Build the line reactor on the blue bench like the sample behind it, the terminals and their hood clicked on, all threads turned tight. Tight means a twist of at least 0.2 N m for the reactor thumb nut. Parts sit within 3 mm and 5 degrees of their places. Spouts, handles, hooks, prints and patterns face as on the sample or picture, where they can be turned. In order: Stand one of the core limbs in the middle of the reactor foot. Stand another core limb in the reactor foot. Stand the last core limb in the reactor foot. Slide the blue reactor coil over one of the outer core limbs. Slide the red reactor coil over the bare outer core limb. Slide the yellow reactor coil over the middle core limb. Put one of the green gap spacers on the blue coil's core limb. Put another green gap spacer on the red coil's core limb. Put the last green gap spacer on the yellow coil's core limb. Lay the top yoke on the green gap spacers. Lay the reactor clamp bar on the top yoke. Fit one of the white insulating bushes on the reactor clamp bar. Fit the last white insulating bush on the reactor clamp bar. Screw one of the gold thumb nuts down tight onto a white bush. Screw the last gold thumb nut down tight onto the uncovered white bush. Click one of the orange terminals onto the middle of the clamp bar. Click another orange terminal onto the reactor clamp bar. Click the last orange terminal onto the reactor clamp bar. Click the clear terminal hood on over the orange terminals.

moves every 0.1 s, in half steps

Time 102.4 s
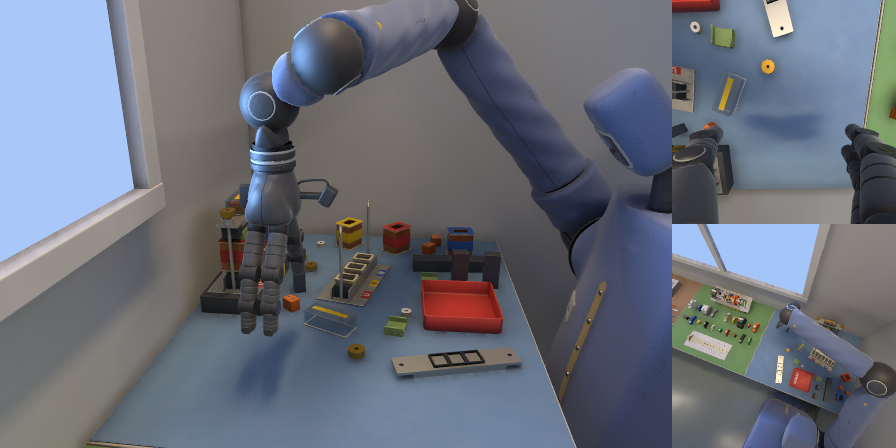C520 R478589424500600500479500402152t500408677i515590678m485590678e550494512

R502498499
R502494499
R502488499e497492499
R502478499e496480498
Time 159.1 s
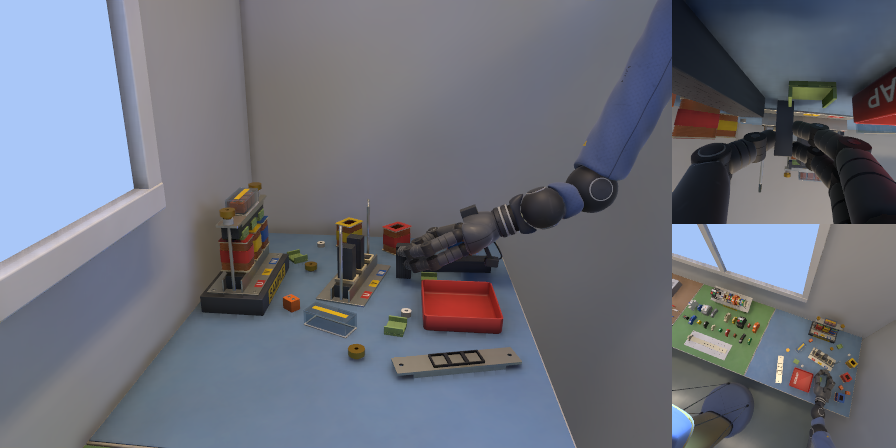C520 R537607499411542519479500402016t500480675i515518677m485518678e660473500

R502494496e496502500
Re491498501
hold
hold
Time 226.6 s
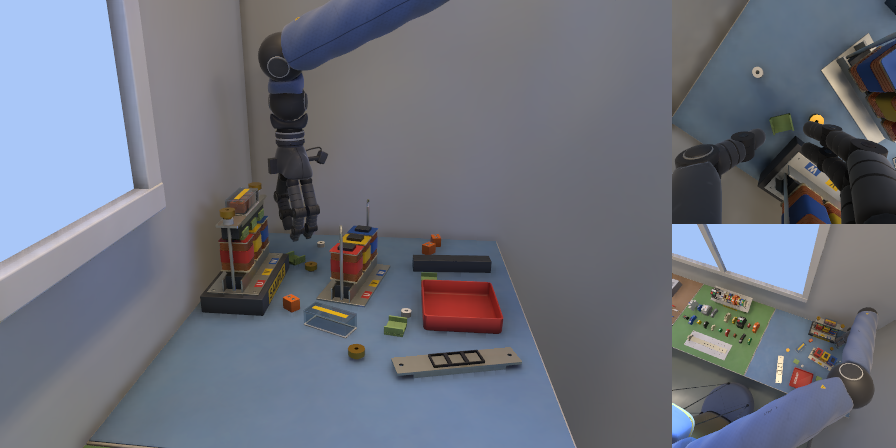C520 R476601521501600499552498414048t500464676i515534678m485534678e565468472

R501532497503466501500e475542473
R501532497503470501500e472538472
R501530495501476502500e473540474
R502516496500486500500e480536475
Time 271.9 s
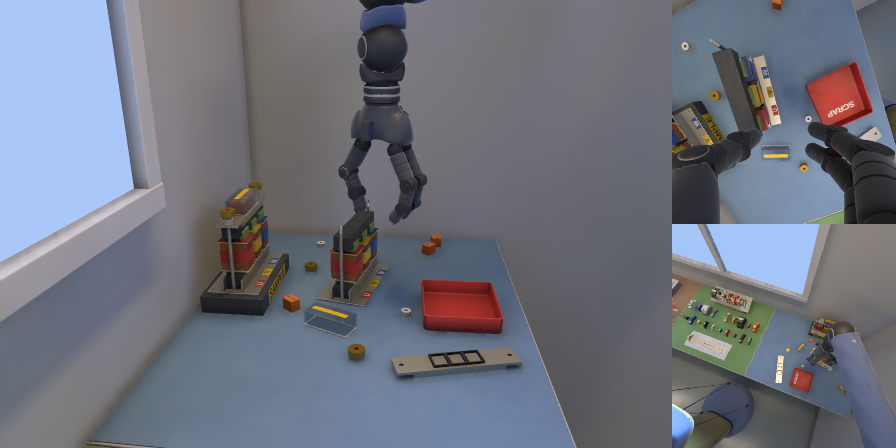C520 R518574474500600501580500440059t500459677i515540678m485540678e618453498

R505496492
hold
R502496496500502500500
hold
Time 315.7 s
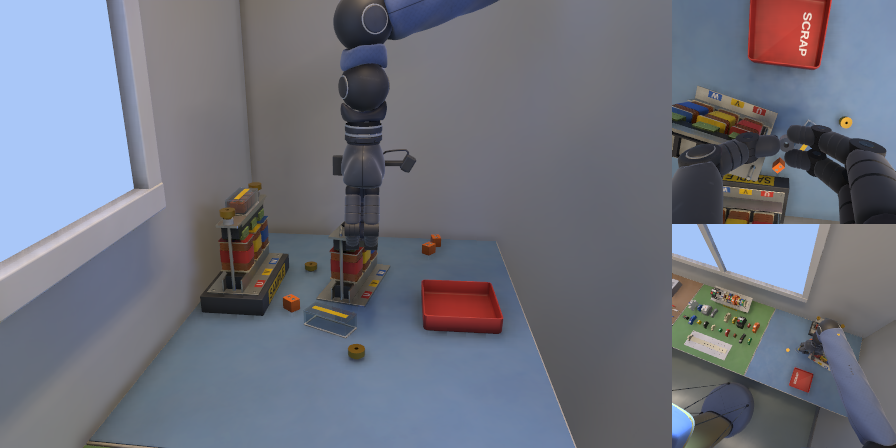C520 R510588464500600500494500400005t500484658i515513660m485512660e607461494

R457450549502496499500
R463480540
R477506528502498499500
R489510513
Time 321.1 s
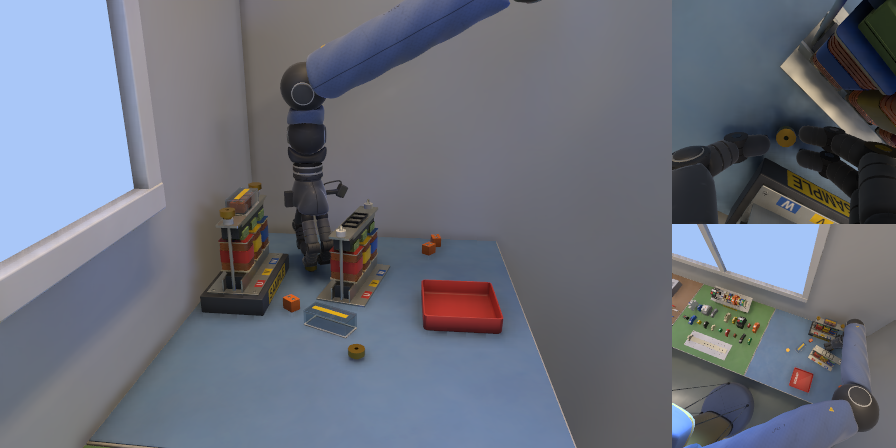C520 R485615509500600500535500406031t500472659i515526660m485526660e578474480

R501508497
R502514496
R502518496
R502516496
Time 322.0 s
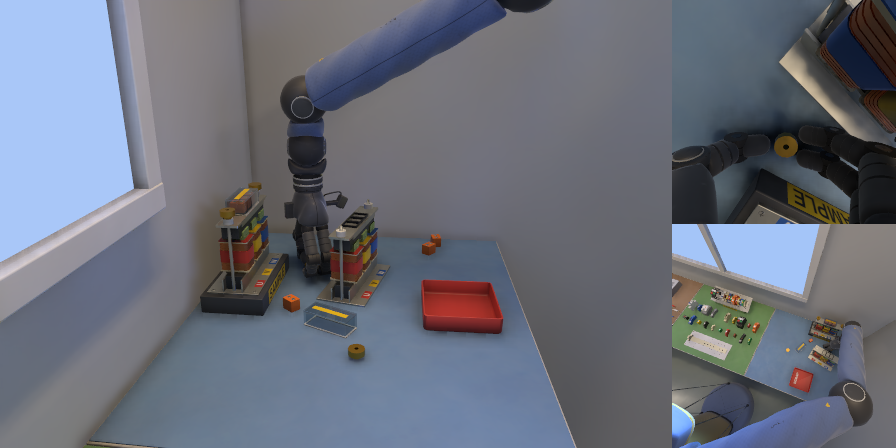C520 R485620509500600500535500406031t500472659i515526660m485526660e576478479

Rt500507500i500496500m500496500
Ri500495500m500495500
Rt500506500
Ri500495500m500495500
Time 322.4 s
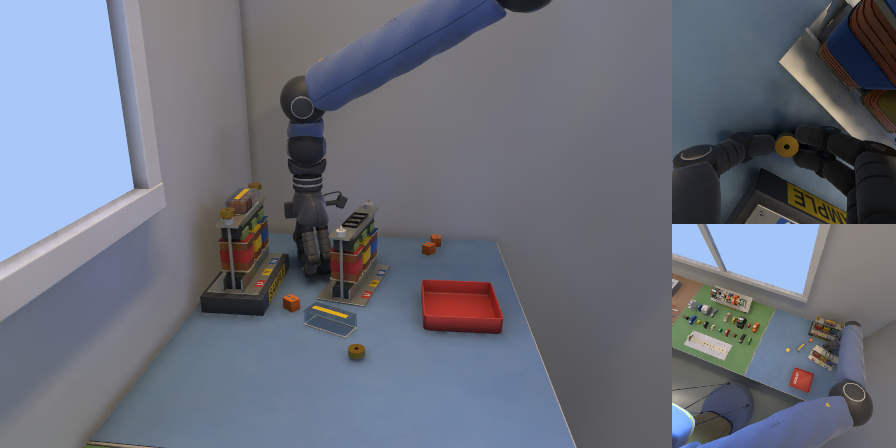C520 R485620509500600500535500406020t500479658i515522660m485521660e576478479

Rt500502500i500495500m500495500
Ri500495500m500495500
Rt500497500i500501500m500495500
Rt500500499i500499499m500500499
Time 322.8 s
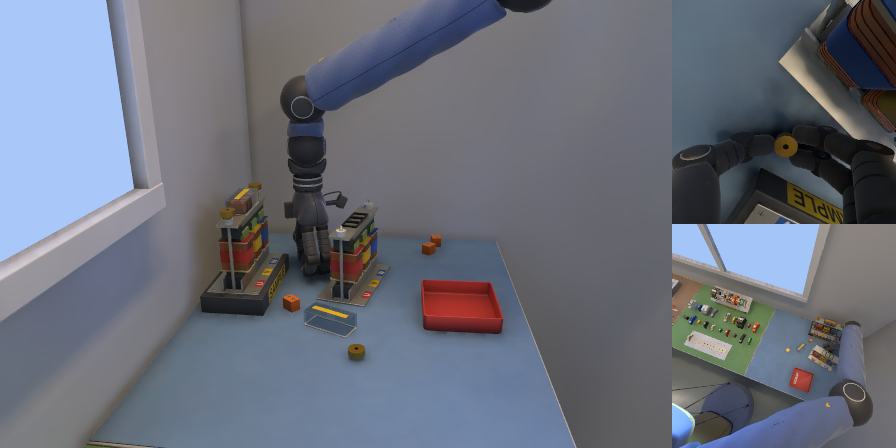C520 R485620509500600500535500406018t500478659i515519660m485517660e576478479

Rt500502498i500498499m500499499
Rt500505498i500497499
Rt500503499i500498499
Rt500503499i500497499m500498499
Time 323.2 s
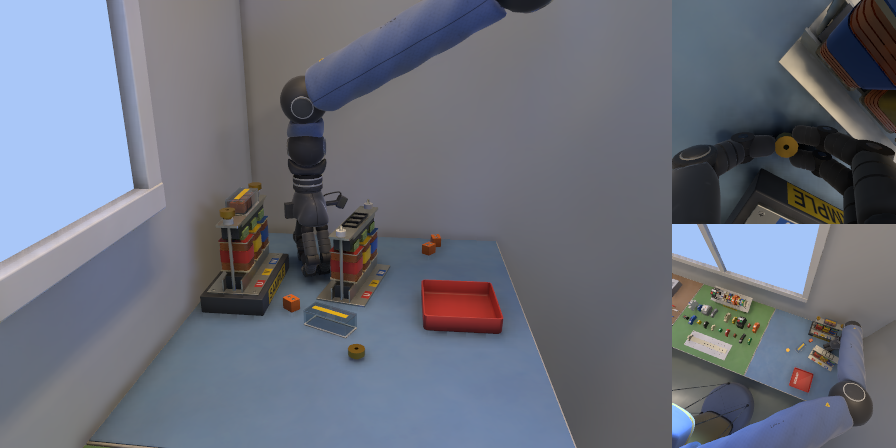C520 R485620509500600500535500406016t500480658i515519660m485517660e576478479

hold
hold
Rt500503499m500497499
Ri500497499
R502492499
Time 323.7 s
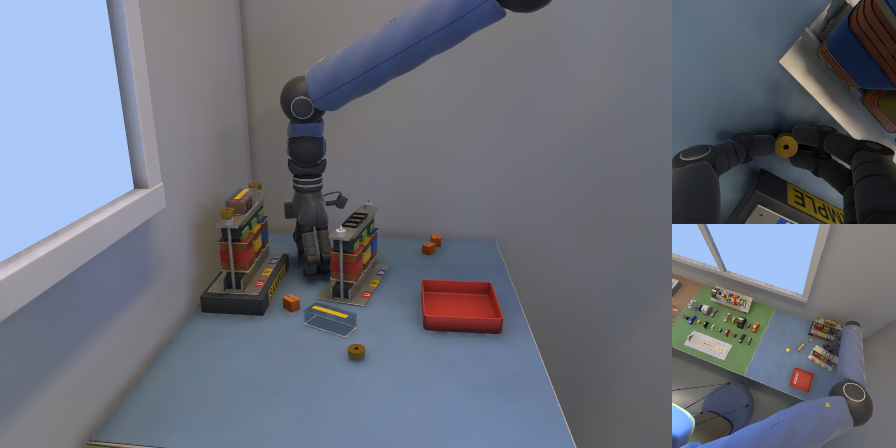C520 R485620509500600500535500406015t500480658i515518660m485517660e576478479

R502484499
R505464497t500504499i500496499
R510440497500498500500
R519416500500496500500m500497499
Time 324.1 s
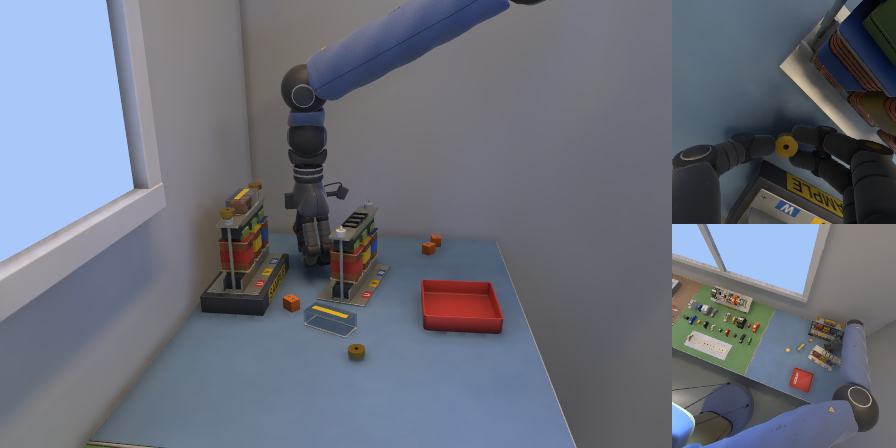C520 R486614509500600500536500407015t500480658i515518660m485517660e579474481

R524400502500494500500t500504498i500496498
R530396503499492498500m500496499e530446519
R534400503499490498500t500505498i500495498e528446520
R550410505499486498500
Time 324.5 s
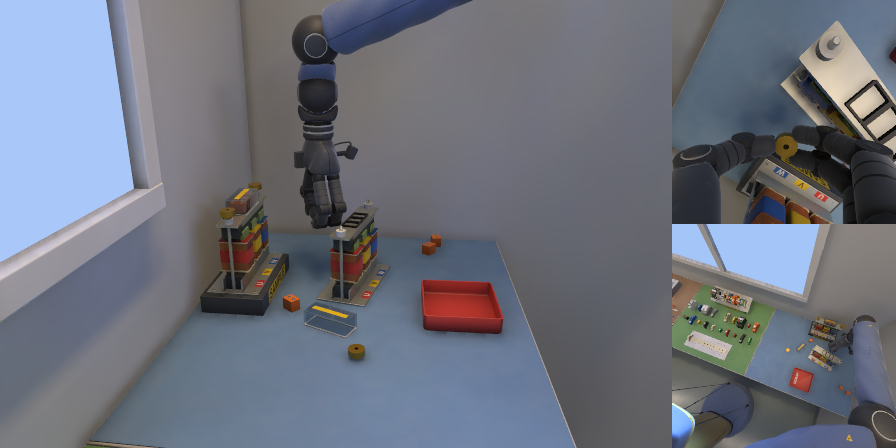C520 R491592510500600500541500409015t500480658i515518660m485517660e590461488

R571426509499480498500
R584442513499476498500
R589460512499476498500
R573486510499480498500
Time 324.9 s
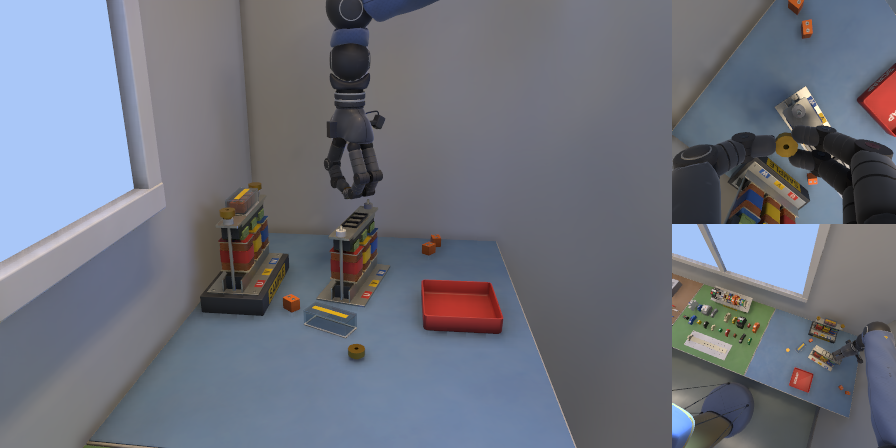C520 R508579513500600500556500417015t500480658i515518660m485517660e610454495

R550508505499486498500
R524512502499492498500
hold
hold
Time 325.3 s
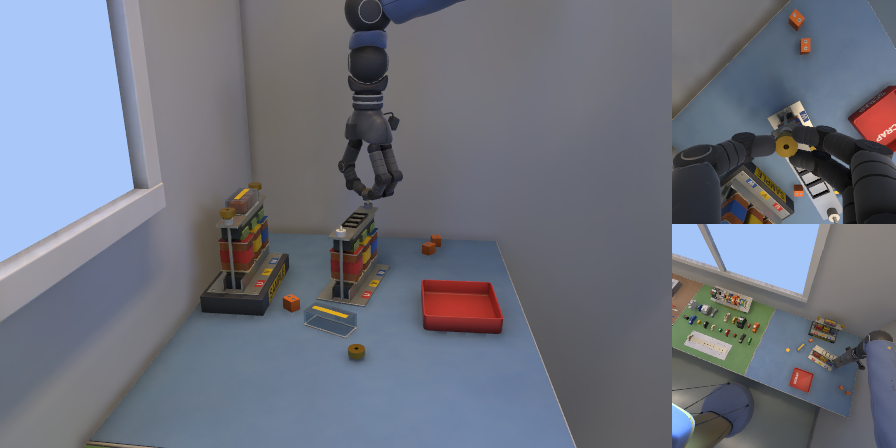C520 R515581514500600499562499421015t500480658i515518660m485517660e615455497

hold
hold
hold
hold
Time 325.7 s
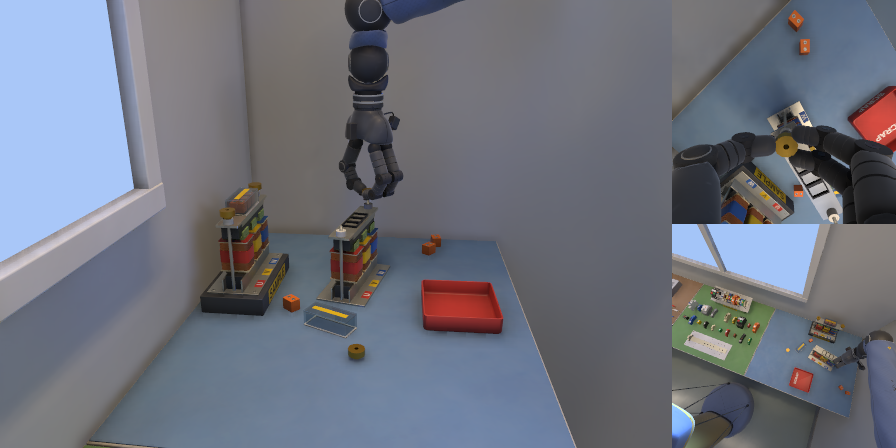C520 R515581514500600499562499421015t500480658i515518660m485517660e615455497

R502496496
hold
hold
R501498497
R501500497502500499500
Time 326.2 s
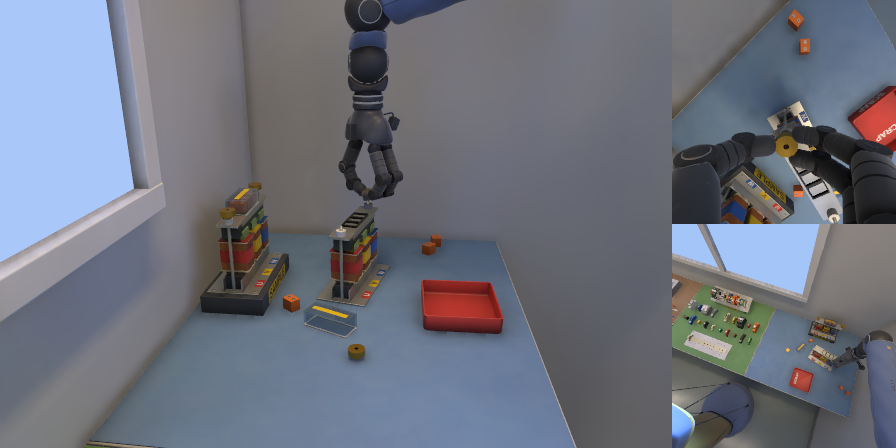C520 R515582514501600499562499421015t500480658i515518660m485517660e615455497

R501504497
R502508496
R502506496
R502502499
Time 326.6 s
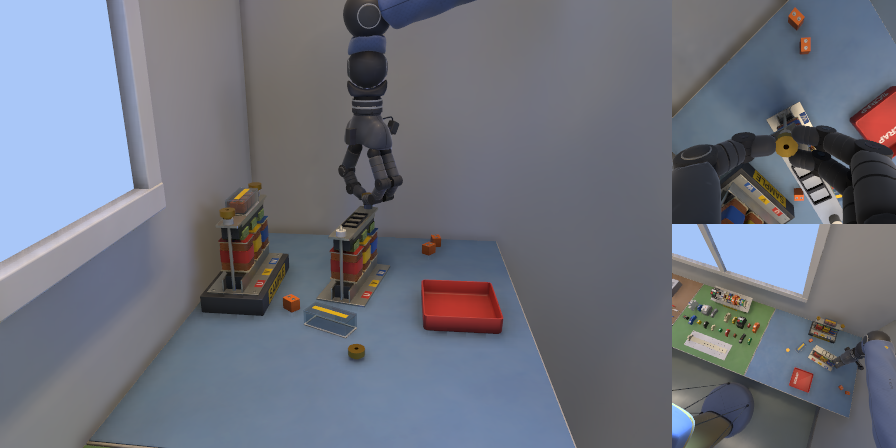C520 R515584514501600500562499421014t500480658i515518660m485517660e614455497

hold
hold
R500498496t500503499i500496498
R497500495t500501499i500499499m500499499
R489500493t500499500i500501500m500501500
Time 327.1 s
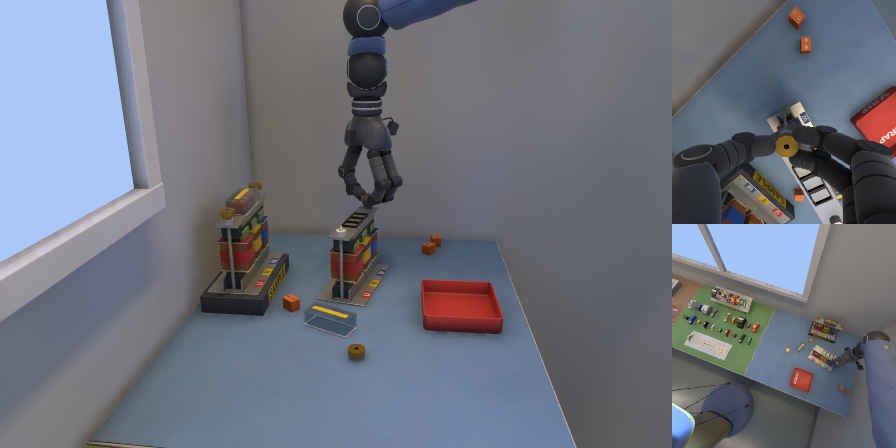C520 R515584514501600500562499421015t500480658i515518660m485517660e614456497

R479500492t500498500i500502500m500502500
R467498487501500502500t500497500i500501500m500503500
R462498483t500499500e461500488
R482500478e477496493
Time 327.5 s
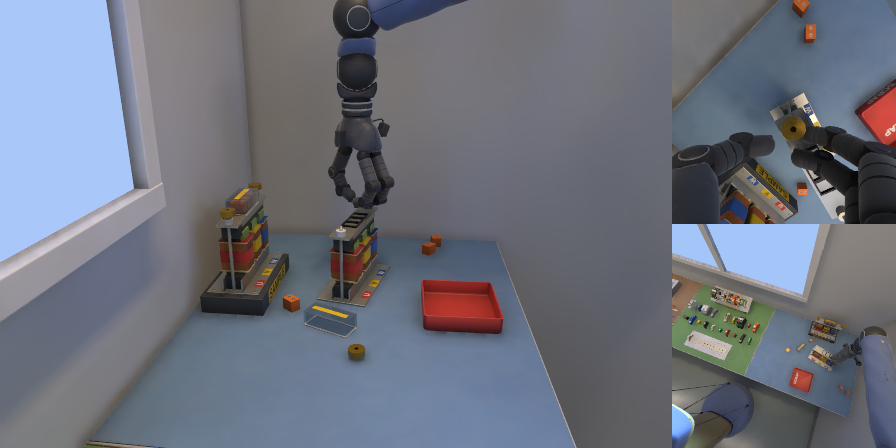C520 R510584512500600500562500421024t500478658i515528662m485519660e609456495

R508498474i500490497e505504501
R530496480i500492498e527506510
R538496489i500497499m500501500e526502508
R527492507i500501500e510500501
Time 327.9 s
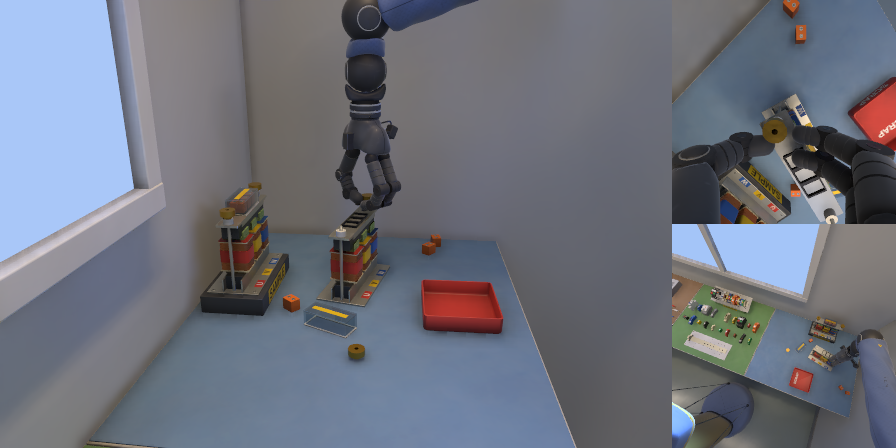C520 R513585508500600501562500421019t500478659i515518659m485520660e614455497

R512494521
R518498526
R529498522
R538498510
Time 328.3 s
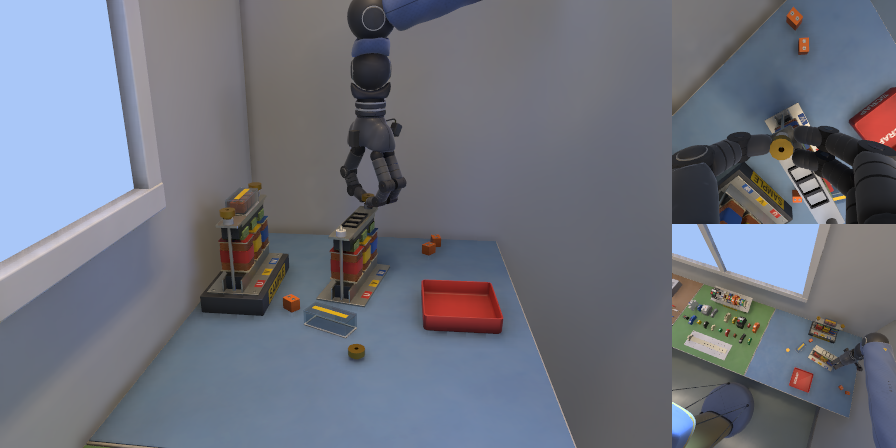C520 R517585514500600500562500421023t500475660i515520660m485521660e616455497

R539496500t500504498
R525496504t500505497
R508496518t500506497
R490498529t500502499
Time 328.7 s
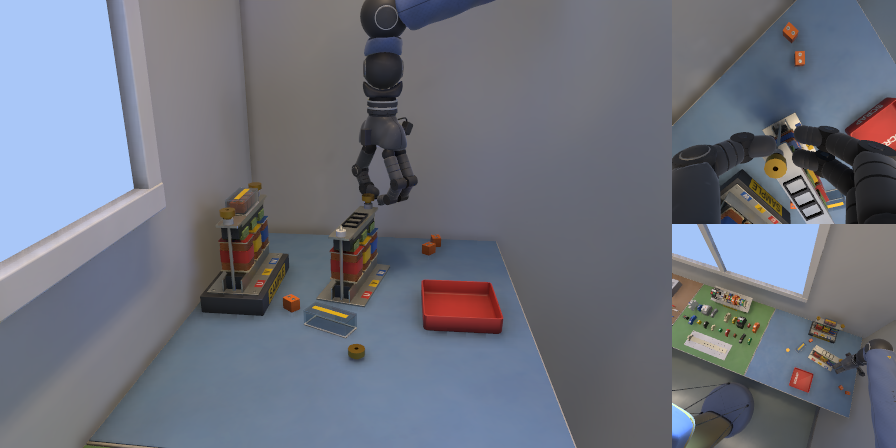C520 R522584517500600500562500421018t500480657i515520660m485521660e621456498

R479498527t500499501
R476498503
R475496478m500496499
R467496464
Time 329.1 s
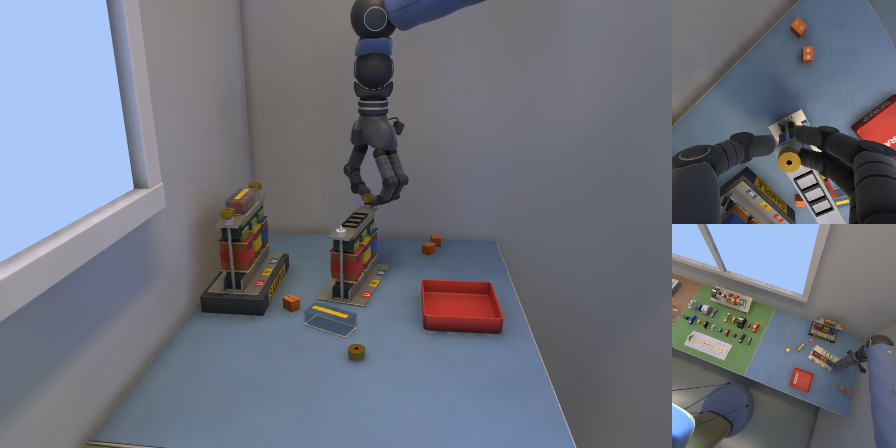C520 R517584517500600500562500421023t500479658i515520660m485527662e617456497

R458498464m500491498
R456498473m500491497
R461494477m500496499
R483494475i500491498m500501500
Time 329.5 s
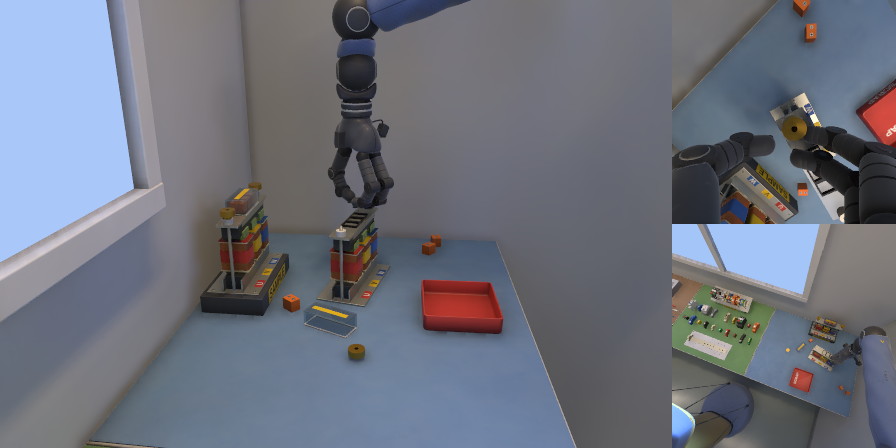C520 R509585511500600500562500421022t500478658i515528662m485518659e609456495

R511496475i500489497m500502501e503496501
R531496482i500491497
R536494490i500498499
R526496505i500501500
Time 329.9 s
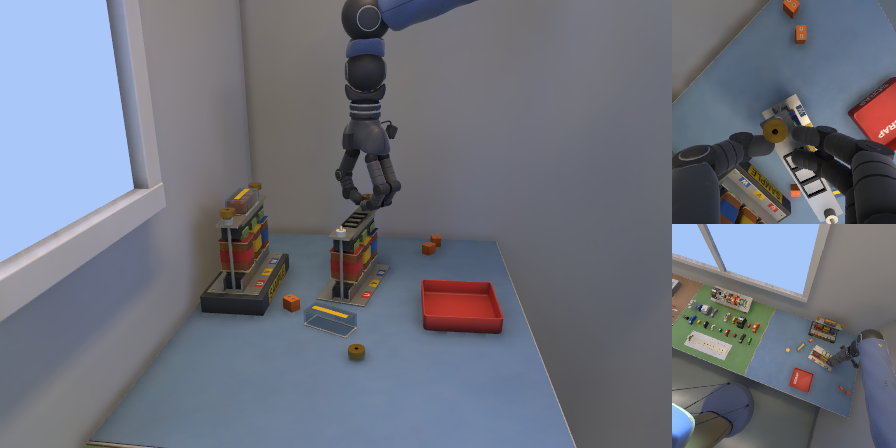C520 R513585508500600501562500421019t500478659i515518659m485520660e614455497

R512496521
R518498526i500502501
R529498522
R538496510t500503499
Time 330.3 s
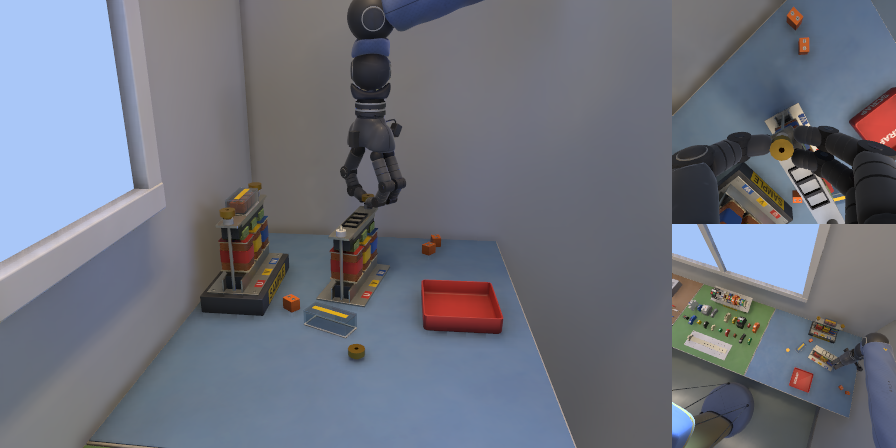C520 R517585514500600500562500421022t500475660i515520660m485520660e616455497

R538496498
R525496504t500505498
R510496517
R491496528t500502499
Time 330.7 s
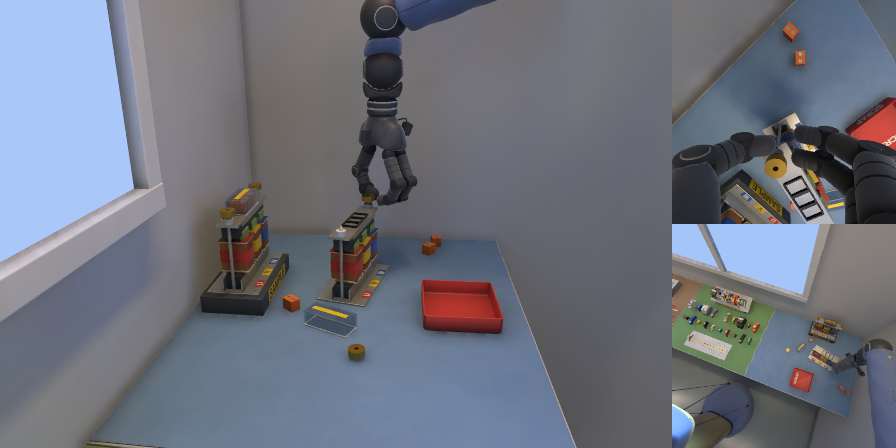C520 R522585517500600500562500421018t500479658i515520660m485520660e621456498

R480498528t500499500
R477498504
R475496478
R467498464m500493498
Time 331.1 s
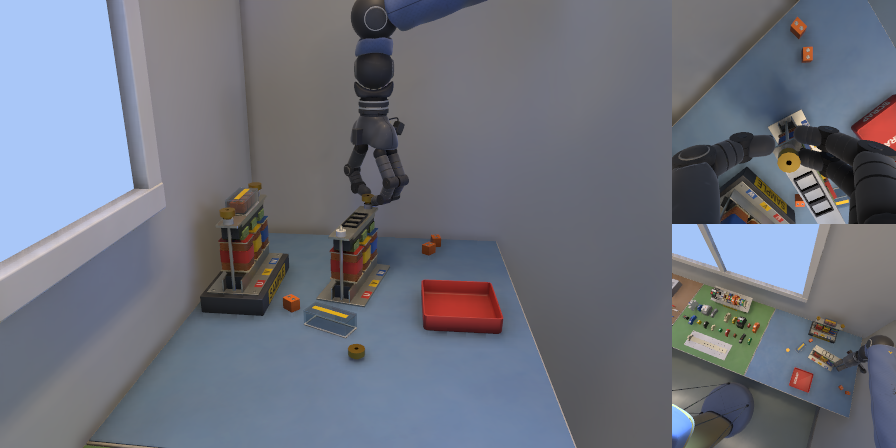C520 R517584517500600500562500421023t500478658i515520660m485527662e617456497

R458498464m500491497e452500486
R456498473m500491497e450500486
R460494475m500496499e455498487
R483494475i500491497m500500501e479504492
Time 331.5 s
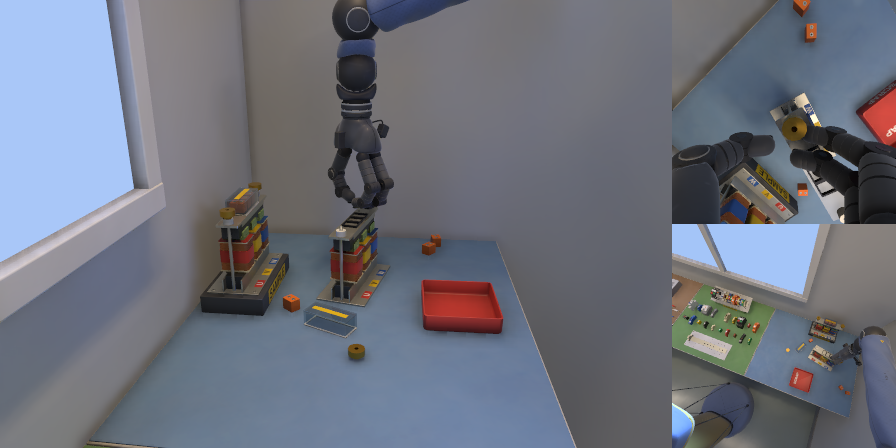C520 R509585511500600500562500421022t500478658i515528663m485518659e609455495

R511496475i500489496m500502501e507504503
R533498481i500491497
R535494489i500497499
R525494506i500501500m500501500
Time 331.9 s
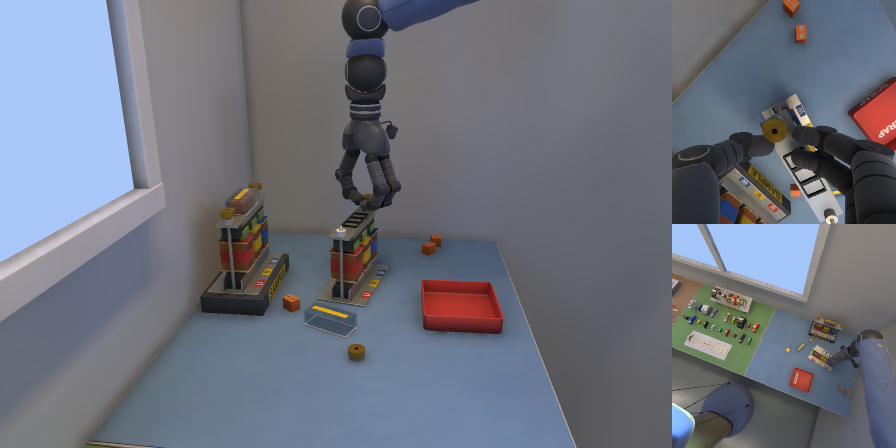C520 R514585508500600500562501421020t500477659i515518659m485520660e614455497

R512496521
R518498526i500502501
R529498522
R538498510t500503499
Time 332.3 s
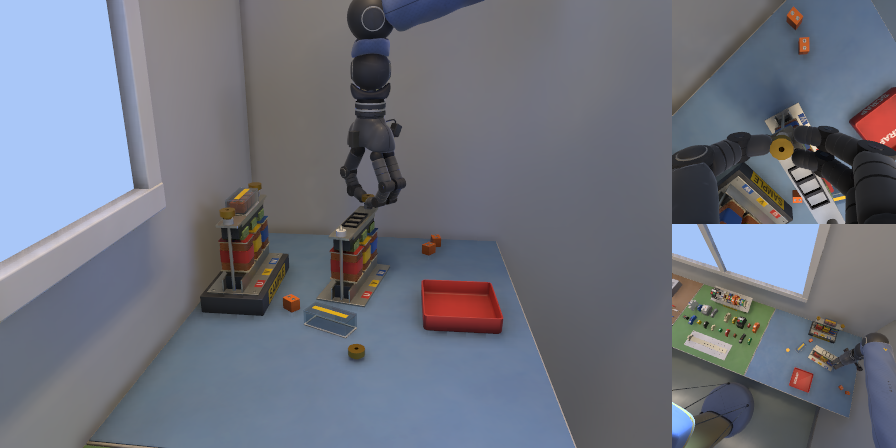C520 R516585513500600500562500421023t500475659i515520660m485520660e616456497

R539498500t500504499
R526496505t500505498
R510496517t500505498
R491496528t500502499
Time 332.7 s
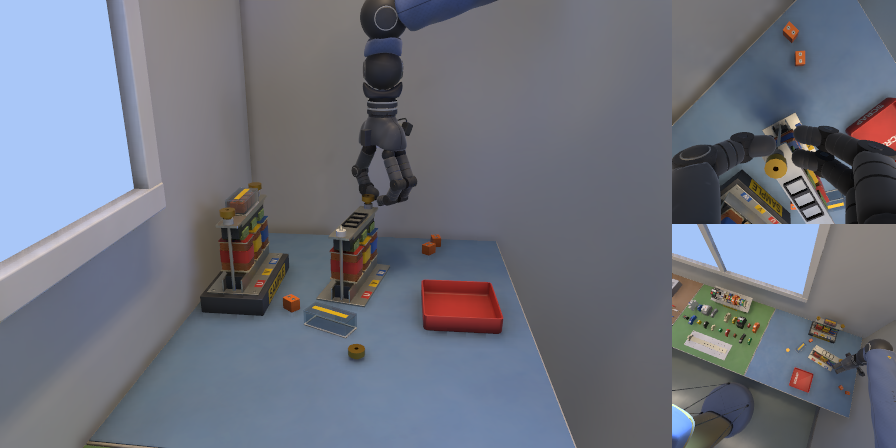C520 R522585517500600500562500421018t500480658i515520660m485520660e621456498

R479498527t500499500
R476498503
R475496478t500499501e468496493
R467498464m500493499
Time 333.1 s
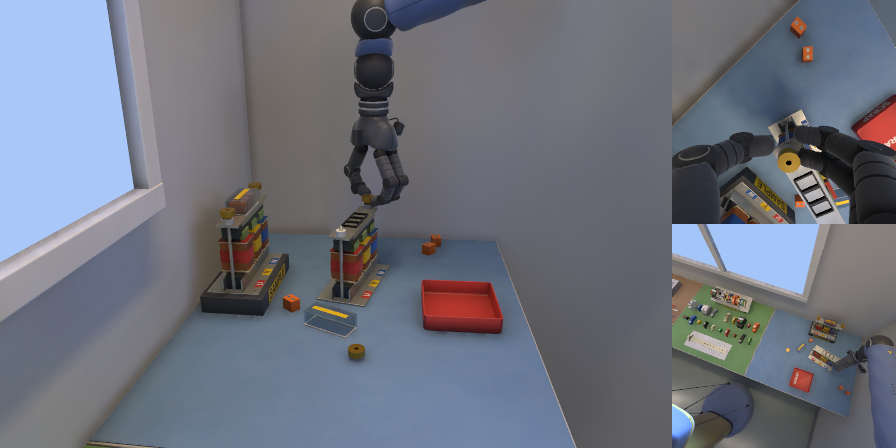C520 R517585517500600500562500422023t500478658i515520660m485527662e616456497

R458498464m500491498
R456498473m500491498
R460494475m500496499
R483494475i500491497m500501500
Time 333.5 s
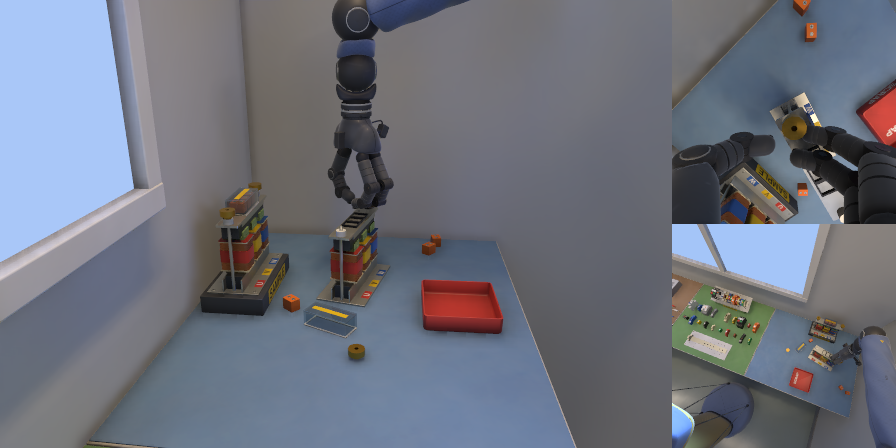C520 R509585512500600500562500421023t500478659i515529663m485518660e608456495

R512496477i500489496
R531496482i500492497
R537494487i500498499
R526496505i500501501
